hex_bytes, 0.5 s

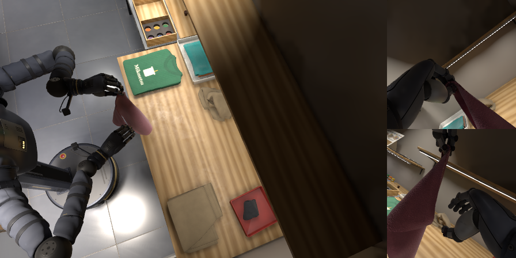R -240 1001 310, 35 73 59, 55 -67 50, 44, tips 15 18 124, 21 76 125, 4 77 125, -13 77 122, -27 79 110. L -242 858 432, 71 69 10, -69 72 -9, 0, tips 16 -47 121, 21 -57 125, 3 -56 125, -13 -52 122, -27 -54 109. Base. Camera 2136, 7 95 32, 100 -7 0

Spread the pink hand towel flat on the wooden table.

8008008008008008008C7800800800800800800800800800800800800800800800800800800800800800FFF800800800800800800800800800800800800800800800800800800
